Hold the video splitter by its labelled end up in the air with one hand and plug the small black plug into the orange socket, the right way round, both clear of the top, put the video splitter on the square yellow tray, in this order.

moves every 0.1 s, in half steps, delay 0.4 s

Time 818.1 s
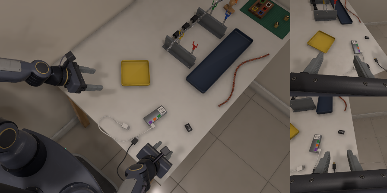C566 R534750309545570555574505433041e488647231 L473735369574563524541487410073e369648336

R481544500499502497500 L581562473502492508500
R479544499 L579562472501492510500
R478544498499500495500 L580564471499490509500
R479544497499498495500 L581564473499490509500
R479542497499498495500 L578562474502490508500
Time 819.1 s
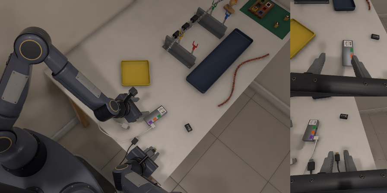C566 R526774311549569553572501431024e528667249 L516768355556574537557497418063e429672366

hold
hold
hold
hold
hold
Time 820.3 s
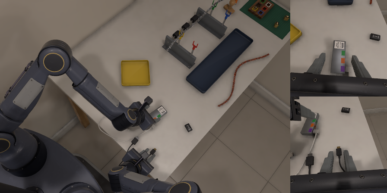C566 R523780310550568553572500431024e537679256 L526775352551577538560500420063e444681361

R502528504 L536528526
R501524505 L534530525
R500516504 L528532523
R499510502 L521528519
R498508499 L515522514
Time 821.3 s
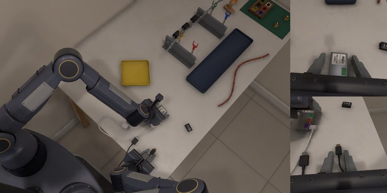C566 R524787312550567554573500432024e543690260 L538787360551577539561500420063e451693362

R498502499496500502500
R498500499496500502476 L497498501500500500460
L497498501500500500460
L497498501500500500460
hold
hold
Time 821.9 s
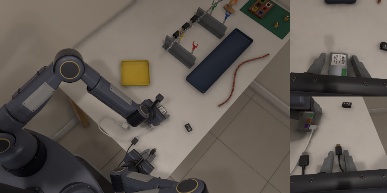C566 R524787312550568554573500432024e543689259 L538788360551577539561500420063e451694362

L498498499501500498460
L498498499501500498460
L498500499500500500490
R498496499 L498498499500500500490
R506482506 L498490499500500500490
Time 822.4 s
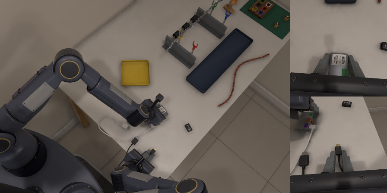C566 R524787312550569553573500432015e542689259 L538788360551577539561500420042e451694362

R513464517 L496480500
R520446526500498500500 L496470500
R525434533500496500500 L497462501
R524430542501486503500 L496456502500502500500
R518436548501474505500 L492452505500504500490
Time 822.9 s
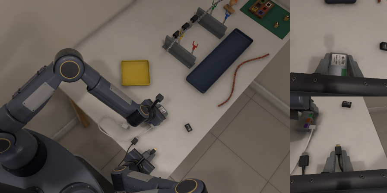C566 R525786312550569553573500432015e541686259 L538787360551577539561500420041e451694362

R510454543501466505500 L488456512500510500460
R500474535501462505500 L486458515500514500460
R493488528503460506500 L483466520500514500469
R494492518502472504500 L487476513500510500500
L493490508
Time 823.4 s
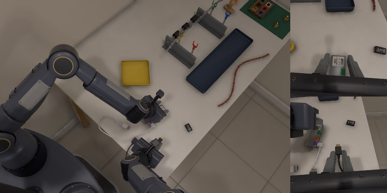C566 R531771321543570557579501439015e526665249 L537778361552577538559500420042e447688362

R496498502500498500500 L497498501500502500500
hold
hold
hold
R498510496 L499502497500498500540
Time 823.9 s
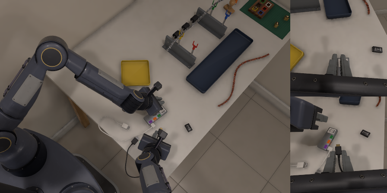C566 R531767327525570567592505461015e523663241 L535771364555577533552500414008e440683366

R500522493499502497500 L499506495500496500540
R500534488500502496500 L501510491500494500540
R499540486501502494500 L501512491501494498540
R500548484501502494500 L502514489501494498540
R500550484500502496500 L502514489500492500530
R499548486500502496500 L503516490500492500500
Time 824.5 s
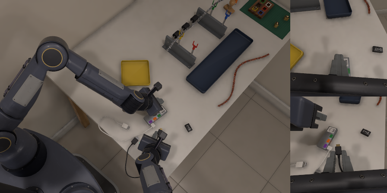C566 R531769327525570567592505461015e525665242 L535772364554577534552500415005e441683366

R500540488 L503516490500494500500
R499530495499502497500 L501520494500494500500
R499520497 L500518496
R497512501 L501520498498498499500
R497506501500500500510 L501520498498498499500
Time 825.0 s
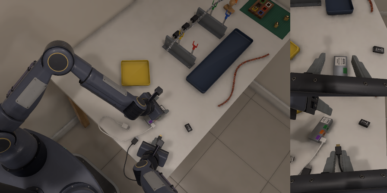C566 R532781323529568567591501459015e537678243 L536775361552577537558500418064e445686363

L502520501
R498498499 L500520500
L499518502
L501516503
R497498498506500497500 L501512503
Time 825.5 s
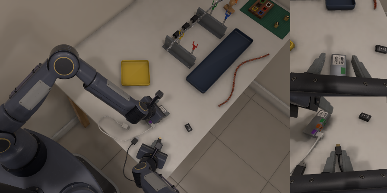C566 R532787323531568566591500458015e541685244 L537781361551577538560500420064e448689362

R497498498513500494500 L500510500
R496498495515500495500 L500508500
R497498498512500495500 L498506499
R497500498506500497500
R497500501
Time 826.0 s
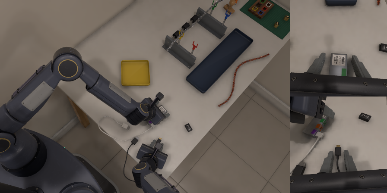C566 R532787323531567567591500458025e541686243 L538786361551577539561500420064e450693362

hold
hold
R497498501500512500500
R496498500500522500475 L497498501500500500460
R493498500500518500500 L497500501500500500460
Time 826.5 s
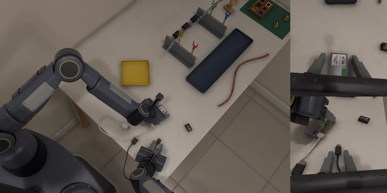C566 R532787322533560573591500458025e544693239 L538787361551577539561500420064e451694362

L497498501501500498460
R498498499 L498498499501500498460
L498498499500500500460
L498498499500500500490
L498498499500500500490
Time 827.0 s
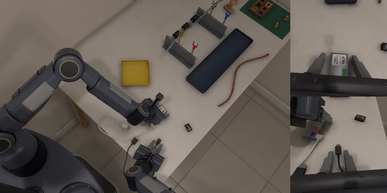C566 R531787322540560569586500449025e545695244 L538787361551577539561500420059e451694362

L498498499500500500490
R499496502 L497496501
R502482508 L497488501
R508466518 L496476500
R513446529 L497464498
